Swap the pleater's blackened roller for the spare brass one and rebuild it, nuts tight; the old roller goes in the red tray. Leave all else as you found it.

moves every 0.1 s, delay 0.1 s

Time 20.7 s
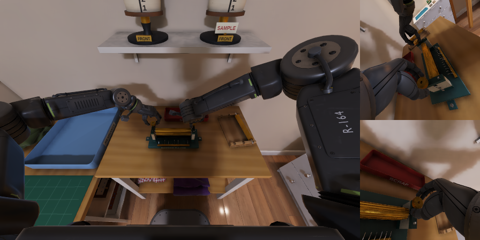C549 R520615341500600500543500590029t513519605i520561605m505561605r492534556l482533550e569528302 L469615342500600500403500474029t513481604i520439605m505439605r492466556l482467550e397551285 E500549

Rt500504500i500495500m500496500 Lt500496500i500505500m500505500
Rt500504500i501500500m500495500 Lt500496500i501500500
Rt500504499i500497499m500498499 Lt500497499i500502499m500501499
Rt501515495i499492497m500494497r500500498l500500498 Lt501486496i499508498m500506498r500500498l500500498
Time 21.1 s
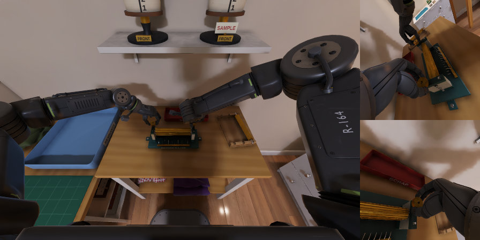C549 R520615341500600500543500590022t513523605i520557605m505557605r492534556l482533550e569528302 L469615342500600500403500474022t513477605i520443605m505443605r492466556l482467550e397551285 E500549

Rt502524490i498487496m499489495l501500498 Lt502479493i498511497m499509496l501500498
Rm499488495r500500497 Lt502481493r500500497l501500498
R501499499500498500500t502524491i498487496l501500498 L501499499500498500500t501481494i498511497m500510497l501500498
R501499499500484500500i498486496m500487495r500500498 L501499500500485501500r500500498
R501499499500468501500t502524490r500500498l500500498e532508495 L501500500500468501500r500500498l500500498
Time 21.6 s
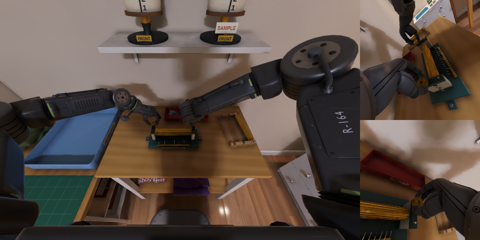C549 R520616341500600500541500591019t513525604i520556605m505556605r492534553l483533548e569528302 L469615342500600500404500473019t513476604i520444605m505444605r492467553l483467548e397551285 E500549

R501499498500456501500t502526489r500500498l500500498e549521492 L501500499500456501500t502480493i499512496m500510496r500500498l500500498
R501499499500451501500t502527489i498485495r500500498e555525488 L501500498500451500500t502477491i498513496m499511495r500500498e495494496
R501499499500449500500t502526489m499486495r500500498l500501498 L501500498501449499500t503474489i498515495m499512494r500500498l500500498e495516497
R500499499501458500500r500500498e533512488 L500499499502458498500t504472488m499513494r500500498
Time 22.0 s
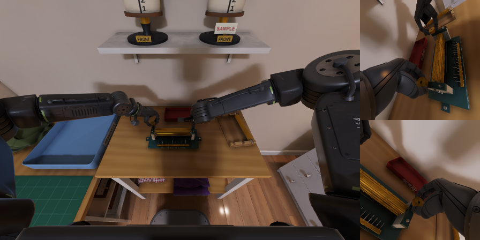C549 R520616342500600499492501600019t514525604i520555605m505556605r492533550l482533546e582532300 L468616341498600499429498430019t512476604i520445605m505444605r492467550l482467545e396546284 E500549

R500499499501475501500 L500498500502474499500r500499498l500499498
Lm500513495
Ri498486495r500501499l500501499 Lt504477491i497513496m500511496
R500499499500499500500 L500499500t505474489i497514496m500512496r500499499l500499499
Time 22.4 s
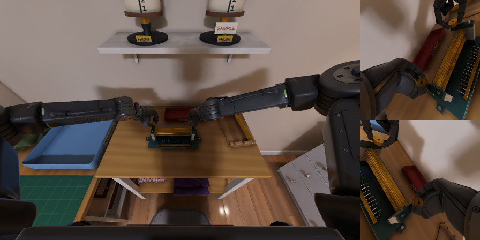C549 R520616342500600500463500593019t514524604i520555605m504556605r492533549l482534544e591535296 L469616342500600500453500412018t512475604i521445605m505445604r492466548l482466543e395551283 E500549

Lt505472488i497514495m500512495
hold
Rt500519493i498490497m501491496r500501499 Lt503480493i497510497m500509497
R501499498t500506498i499497499m500497499r500501500 L500499498t501494498i499503499m500503499
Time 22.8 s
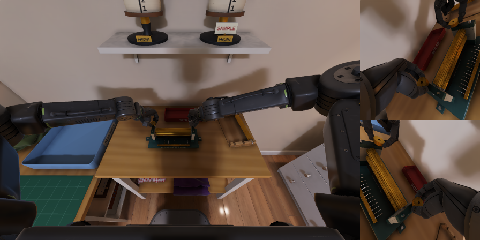C549 R520616342500600500463500593019t514524604i520555605m504556605r492534548l482535544e591535296 L469616342500600500453500412018t513476604i521445605m505445605r492465547l482465543e395551283 E500549

R501499496t500499500i500501500m500501500r500499500 L499500497t500501500i500499500m500499500
R502500494t500499500i500501500m499501500r500499500 L498500495t500501500i501499500m500499500
R503500492t500498500i500501500m500501500 L497500493t500502500i500499500m500498500
R504500491t500497500i500501500m500501500 L497500491t500502500i500499500m500498500
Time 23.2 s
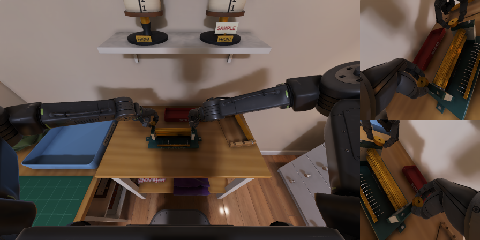C549 R520616341500600500463500593024t514523604i520559606m504559606r492534548l482535543e592535296 L468616341500600500453500412023t513477604i522442606m505442605r492465547l482465543e395551283 E500549

R504501489t500493500i500504499m500504499r500500501l500500501 L496501490t500507500i499496499m499496499r500500502l500500501
R504501489t500488500i499508499m501509499r500501504 L496501489t500511500i499491499m499490499l501502502
R502501488t499487500i499511499m501512498r500500504l500498504 L494502491t500513500i498488499m500486499r500501505l500502504
R493501485i499509499m502510498l500499503 L486501496i497490499m500488499r500501503l500501503
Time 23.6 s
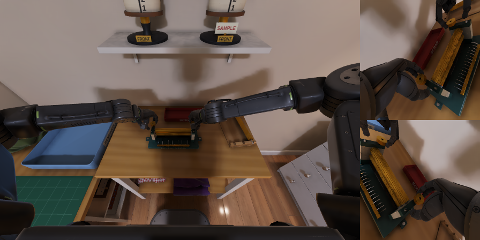C549 R521616338500600500463500593044t514514604i520570605m504570605r492534550l482535544e593536295 L467616338500600500453500412042t513486604i522431605m505431605r492465549l482466544e393551281 E500549

R485501483m502506499r500500502 L479500501i497494499
R484500482i499501500m502501500r500500504l501500503 L477500500i497500500m500502500r500500502l500499503
R490499483i500497501m501496501 L481500495m501506501e491497489
R500499485i500495501m500495501r499500502l500500501 L490499489i500505501l500500501e493498491
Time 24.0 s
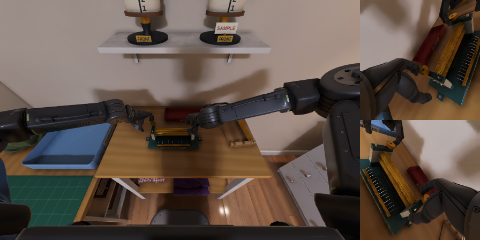C549 R517616333500600500463500593058t513507604i519576605m506579604r492534554l482533548e592537296 L460616338500600500453500412057t513493604i518423604m505424605r492466553l482467548e390551277 E500549

R510499488m499494501l500500501 L500498485i501504501r499500502l501501502e496498494
R520500495 L511499483i502504500m500501500
R526500502m499497500 L520499482r500500502
R530500509m498498500 L528500483i502501500
